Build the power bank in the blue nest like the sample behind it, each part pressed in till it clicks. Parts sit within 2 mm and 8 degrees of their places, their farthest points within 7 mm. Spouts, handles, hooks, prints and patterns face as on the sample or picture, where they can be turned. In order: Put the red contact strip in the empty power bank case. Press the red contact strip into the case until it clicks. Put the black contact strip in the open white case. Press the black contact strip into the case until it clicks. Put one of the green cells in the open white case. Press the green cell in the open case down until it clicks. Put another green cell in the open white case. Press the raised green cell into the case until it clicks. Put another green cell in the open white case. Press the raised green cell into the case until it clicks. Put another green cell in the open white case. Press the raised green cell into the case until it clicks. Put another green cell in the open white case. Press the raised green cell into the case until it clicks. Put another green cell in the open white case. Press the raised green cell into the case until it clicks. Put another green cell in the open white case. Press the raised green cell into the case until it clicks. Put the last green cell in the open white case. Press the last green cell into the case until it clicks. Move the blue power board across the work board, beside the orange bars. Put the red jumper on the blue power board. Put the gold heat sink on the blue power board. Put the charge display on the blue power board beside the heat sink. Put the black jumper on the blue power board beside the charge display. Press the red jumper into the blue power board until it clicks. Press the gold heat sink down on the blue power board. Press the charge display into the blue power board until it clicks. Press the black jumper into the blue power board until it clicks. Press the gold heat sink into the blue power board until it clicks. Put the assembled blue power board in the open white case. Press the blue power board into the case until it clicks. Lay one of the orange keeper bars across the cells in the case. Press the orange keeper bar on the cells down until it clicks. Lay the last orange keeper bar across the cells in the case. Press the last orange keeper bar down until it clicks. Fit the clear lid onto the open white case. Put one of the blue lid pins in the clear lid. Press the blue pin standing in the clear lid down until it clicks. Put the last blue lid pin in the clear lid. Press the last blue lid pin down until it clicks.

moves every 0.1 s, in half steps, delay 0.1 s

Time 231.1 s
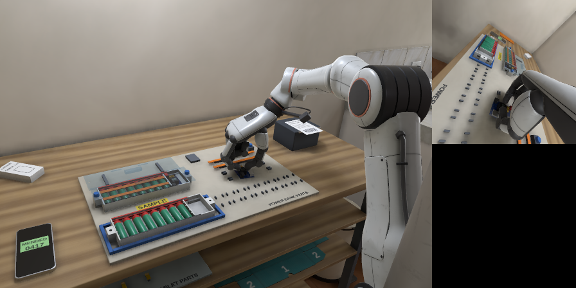C527 R525629466496600499403496477001t524550655i525583657m509561591r486558582l469558574e573541379

R473482454498494501500
R464484441496494501500m500501499r500502498
R459482434496494501500
R455484429494492502500
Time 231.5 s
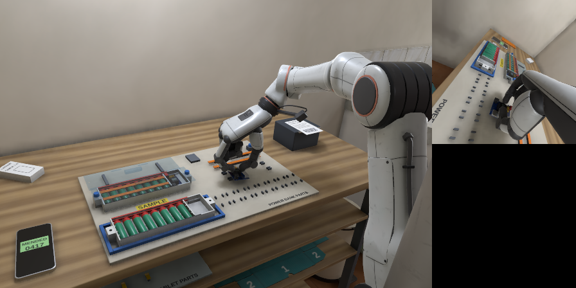C527 R520626457496600497403495474002t524550655i525583657m509563589r486560580l469559573e572539374

R455486429494492502500
R455486427494494502500
R455486429495494504500
R456488431495492504500
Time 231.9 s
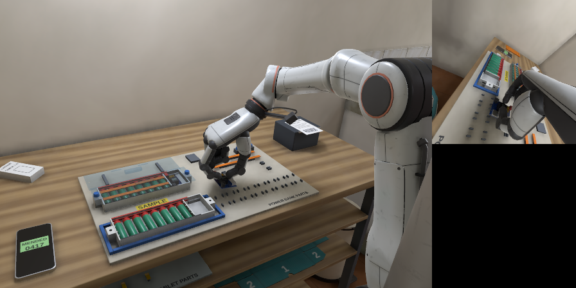C527 R510623441496600494405494469002t524550655i525583657m509564589r486561579l469559572e571535365

R455488429494492502500
R458490430494494502500
R463492439494494502500
R470494451495496504500
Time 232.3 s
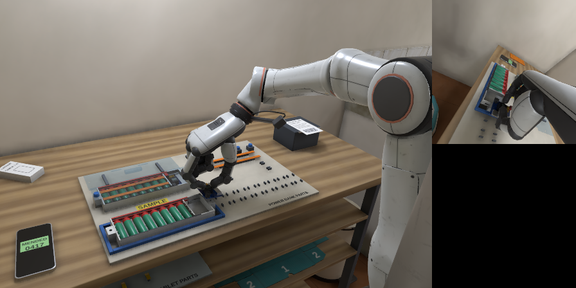C527 R499621424495599490407492464002t524550655i525583657m509564589r486561579l469559572e571533355

R479498465497498503500
R491500480498498501500
R497500491
hold
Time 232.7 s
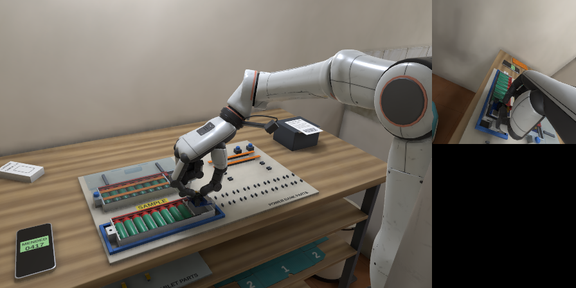C527 R495621418495599489408491462002t524550655i525583657m509564589r486561579l469559572e571532353

R502498499499500503500
hold
hold
R502508499
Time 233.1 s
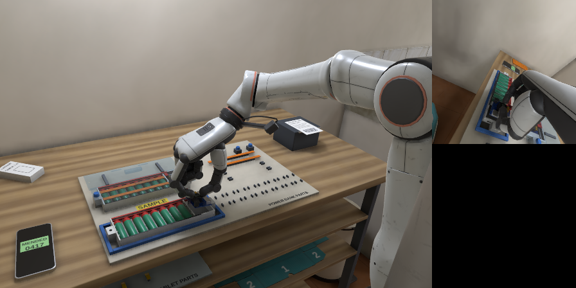C527 R494621418494599488408490462002t524550655i525583657m509564589r486561579l469559572e571532354

R502516499500498500500
R502514499
R502508499
R504504501
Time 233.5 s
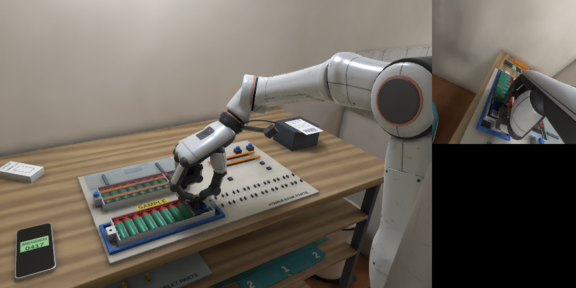C527 R494624418494599488408490461002t524550655i525583657m509564589r486561579l469559572e570533355

R505502502
R503502501503500497500
R499504498506500494500
R499508496507500491500
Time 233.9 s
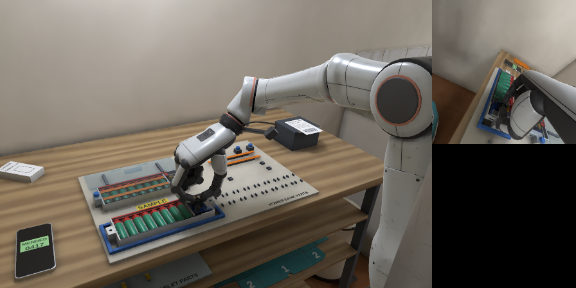C527 R495625418496599489408492461002t524550655i525583657m509564589r486561579l469559572e570533354

R499508498505500492500
R498506501
R499502503
R500500500506500504500
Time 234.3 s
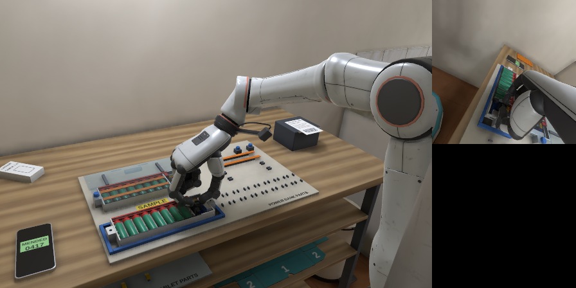C527 R494627418500600492408497461002t524550655i525583657m509564589r486561579l469559572e570533354

R503500497511500507500
R503502497508500505500
R503504497505500502500
hold
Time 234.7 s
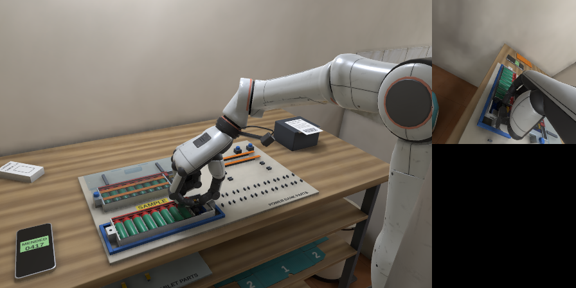C527 R494627418497600498408496461002t525550655i525583657m509564589r486561579l469559572e571532351

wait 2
Rt501504498i501496498
Rt499500500i500499500
R502502499t500499500i500501500
Rt500498500i500502500
Rt500497500i499503500
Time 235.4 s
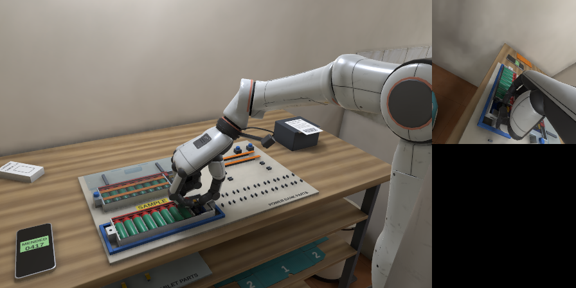C527 R494628418497600499408497461003t524549654i525584657m509564589r486561579l469559572e572532351

hold
Rt500499500
Ri499502500
hold
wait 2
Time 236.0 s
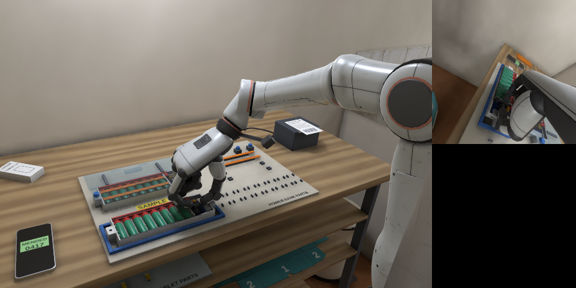C527 R494628418497600498408497461007t524547655i525587656m509564589r486561579l469559572e572532351

R502498499t500503500i500498500m499498517r500496514l501496512
R502496499t500505500i500496500
Rt500505500i500495500m500500512r500498511
Ri501495500
Rt500499499i500499499
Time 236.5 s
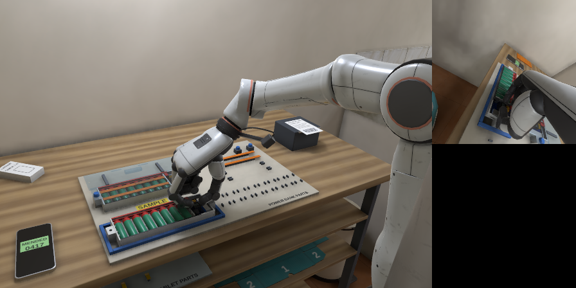C527 R494627418497600498408497461001t524551655i525584657m509561605r486557593l470555584e572532351

Rt501502498i501496498m500500498r500500498l500501499
Rt501506497i501494497m500499495r500500496l501501496
Rt501507497i501494497r500500496
R502498499501500502500t501508497i501493497m500500495r500500496l501501496
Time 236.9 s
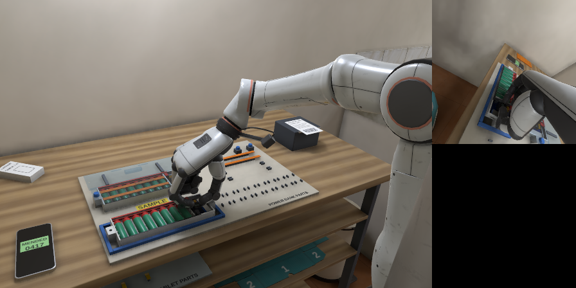C527 R494627418497600499408497461001t525550655i526583657m509561602r486557591l470556582e572532351

R501496497503500503500m500500495r500500496l501501496
R503494497508500504500m500500496r500501496
R503496497511500507500m500500496r500501496l500501497
R503498497511500507500i501492496m500500496r500501496l500501497
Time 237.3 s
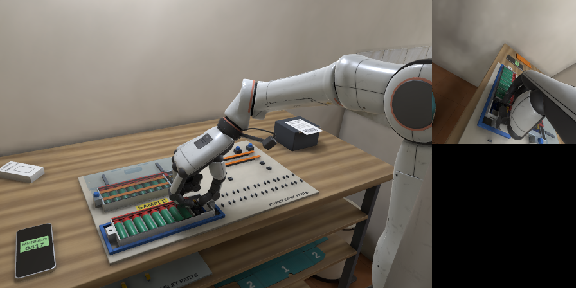C527 R494627418495600502408496460001t525550655i525583657m509561596r486557586l470557577e573531347

R502502499m500500496r499501496l500501497
R502502499m500501497r499501497l500501497
R502504499
Rm500502498r500502498
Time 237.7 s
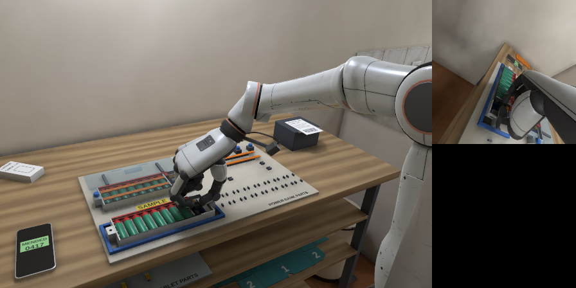C527 R494627418493600506408496460001t525550655i525583657m509562591r486558581l469559573e574531346

hold
hold
Rt501505498i501496498
Rt500501500i500499500m500499501r500499500
Rt500499500i500501500
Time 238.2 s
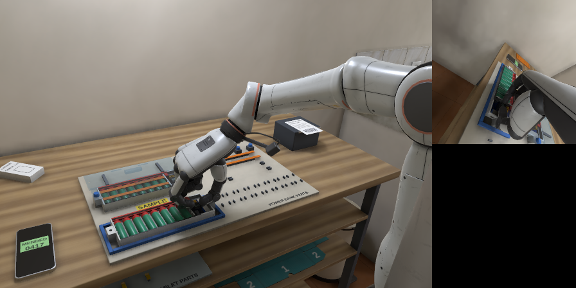C527 R494627418493600506408495460002t525550655i525583657m509564590r486560580l469559573e574531346

Rt500498500i500502500
Rt500497500i500503500
hold
Ri499503501
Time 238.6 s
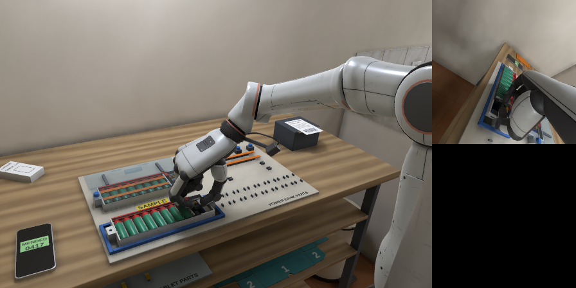C527 R494628418493600506408496460005t525547655i526585656m509563590r486559580l469559573e574531346

Ri499503501
hold
Ri499503501
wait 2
R500496500
R500492500499500498500t500504499i500498500m499499515r500498514l501497512
R499496503493500492500t500506499i501495500l500497512
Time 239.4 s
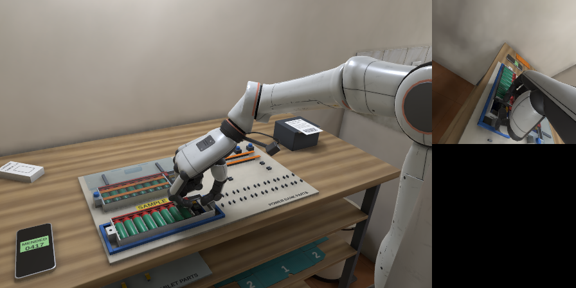C527 R494627418493600506408496460007t524547655i525588657m509562591r486559581l469558573e574531346

R498502507488500485500i501494500l500498509
R498506507491500488500t500503500i501494500m500501503
R501506502497500497500t500502500i501494499
R504506499t500502500i500495500
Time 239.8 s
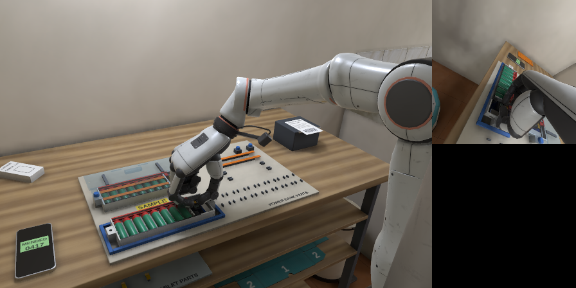C527 R494628419500600500408500460000t525552655i526581657m509561605r486557594l469555585e571532351

R504506499t500503500i499500500
Rt500504500
Rt500504500
Rt500504500
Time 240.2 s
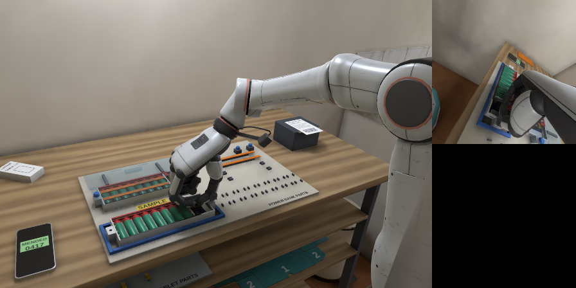C527 R494628419500600499408500460000t525557655i526579655m509562605r486557594l469555585e571532351

Rt500500499i500500501r500500499
Rt501504498i501495499m500500497r500501497l501501498
R502510499t501510494i502489495m500499495r500500496l501501496
R502516499t502517490i503483490r500500496
R504520501t503518490i503483491m500500495r500500496l501501496
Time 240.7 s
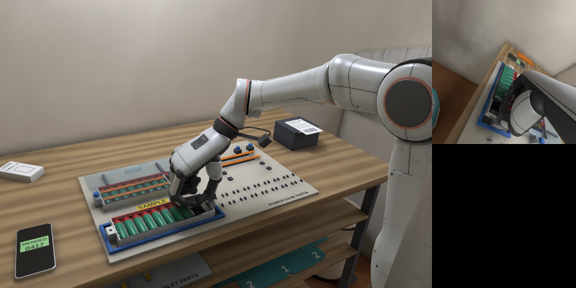C527 R494628419500600499408500460000t525560653i527576654m509561602r486557591l470556583e571532352

R504524499m500500495r500500496l501501497
R504530499m500500496r500501496l501501497
R504536501m500500496r500501496l500501497
Rt500497503i498503504m500501509r499500508l500498507
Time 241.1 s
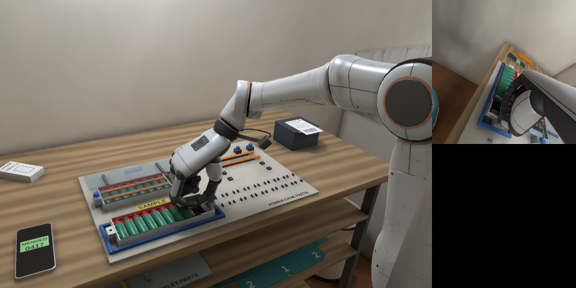C527 R494629419499600500408499460000t525560652i528575653m509561596r486557586l470557578e571532352

Rt500499503i499500504
hold
R504536501t500499503
R504532501t500491504i498509505
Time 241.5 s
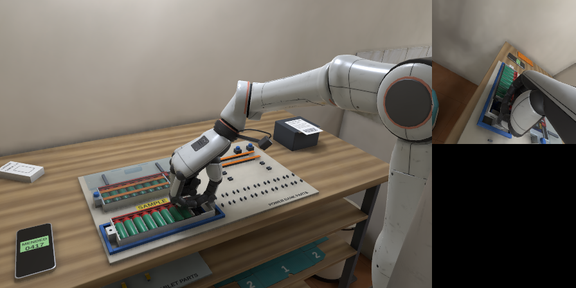C527 R494629418499600499408499460000t524559651i528574653m509562605r486557594l470555585e571532352

R504512501t500488504i497512505
R505488502501502497500t500487505i496514506
R507474512501510497500t500489504i497514506
R509466524499518498500t500496501i497511504
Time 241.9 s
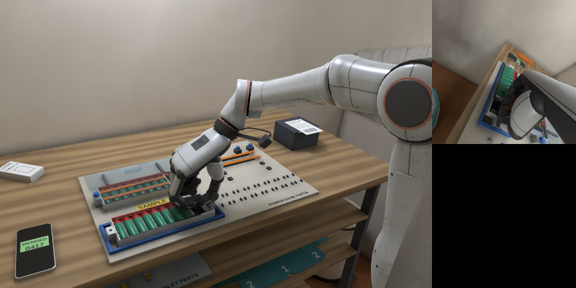C527 R494628419500600500408500461001t524549655i526581655m509562605r486557594l470555585e571532351

R518464544501532497500t500502499i500500499
R524466561501544497500t500504499i501495498
R528468571501552497500t500504499i501494498
R528468577502556495500
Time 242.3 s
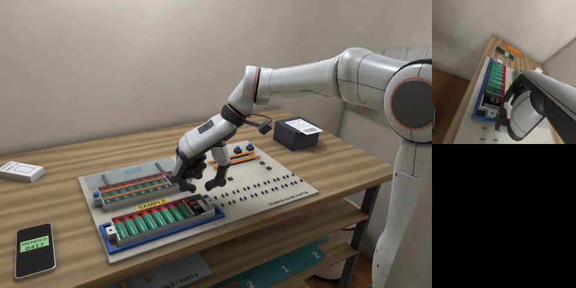C527 R498621428502600499402502482006t524548655i525588658m509562605r486557594l470555585e573532350

R528470577502556495500
R527472573503554497500
R526474565503546497500
R522476554503538497500
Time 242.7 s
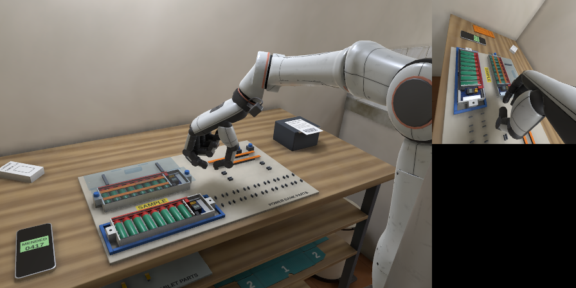C527 R504614447505600496404506529002t524550655i525585657m509562605r486557594l470555585e573532350

R514482538503526497500
R509486520501516497500
R505492507
hold
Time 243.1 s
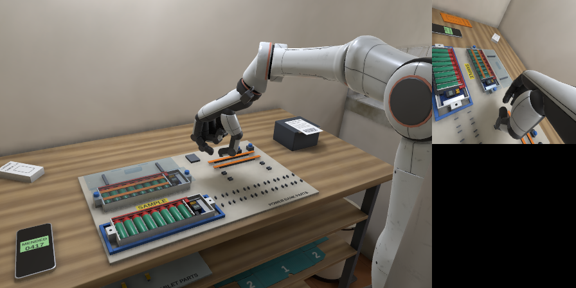C527 R507611453506600495411508545002t524550655i525585657m509562605r486557594l470555585e573532351

hold
R502498499
R503498501t500499500
R507502508503506501500
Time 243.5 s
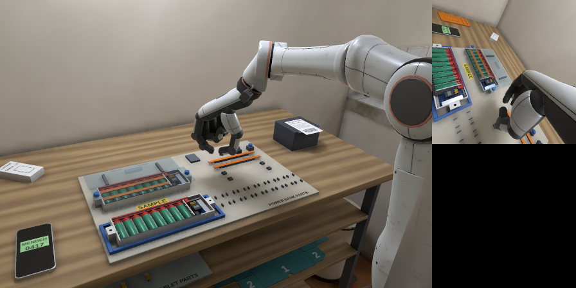C527 R507610454506600496411508545002t524550655i525585657m509562605r486557594l470555585e573532351

R511506519503512501500
R520508537501522504500
R527512558501532504500
R535518574504542505500
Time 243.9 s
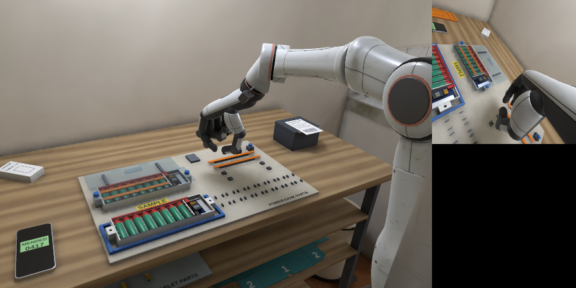C527 R510612460504600496417506556003t524549655i525585657m509562605r486557594l470555585e573532352

R541524585506548504500
R543530589508550504500
R540532588508548504500
R535532573507540502500
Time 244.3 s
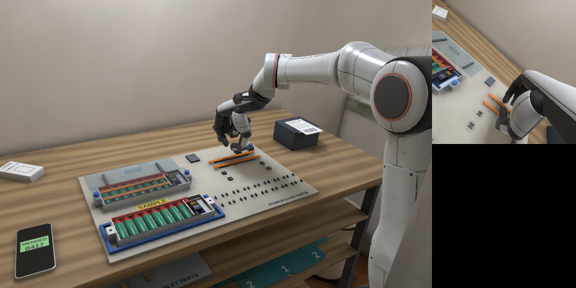C527 R518618479500600497442502582003t524549655i525585657m509562605r486557594l470555585e572533359

R527534558508534499500
R517530534506522500500
R507524514504510501500
R503512503
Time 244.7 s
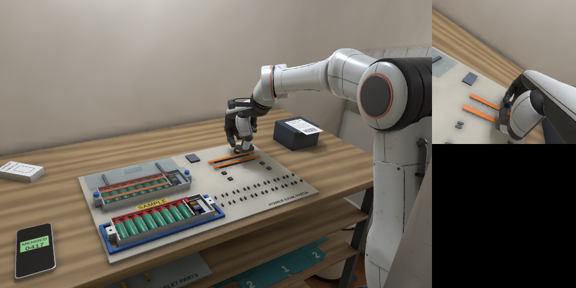C527 R523626490499600499461500592003t524549655i525585657m509562605r486557594l470555585e570535366

R502502499504500499500
hold
hold
R497504497
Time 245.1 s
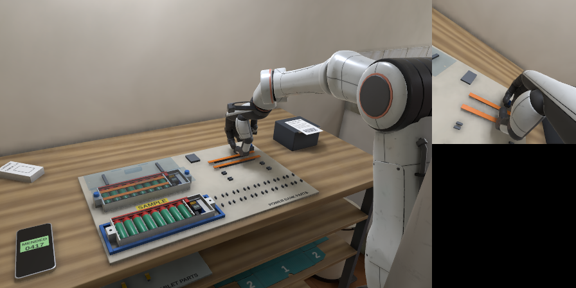C527 R523627491499600501461499592003t524549655i525585657m509562605r486557594l470555585e570536366

R492512495
R489516493
R489514493
R494514496
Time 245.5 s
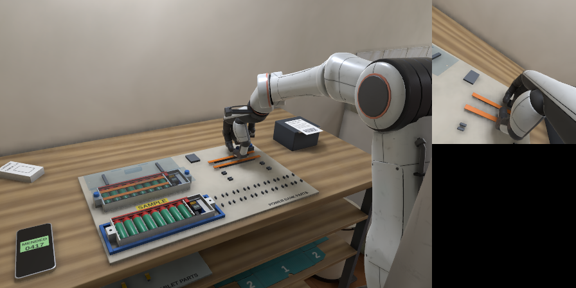C527 R521630490499600501461499592003t524549655i525585657m509562605r486557594l470555585e569536366

R499514496
hold
R502500499
hold
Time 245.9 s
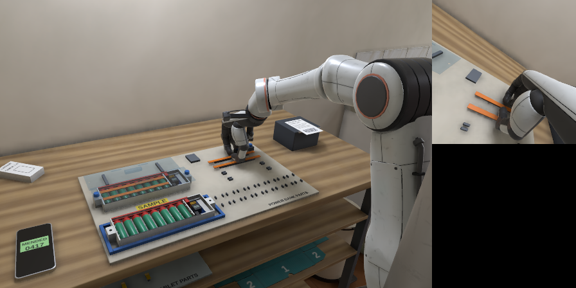C527 R520632490499600501461499592003t524549655i525585657m509562605r486557594l470555585e569536367

Rt500505500i501495500
hold
R501500497i501495500
Rt500503500i500495500
Rt500503500i500495500
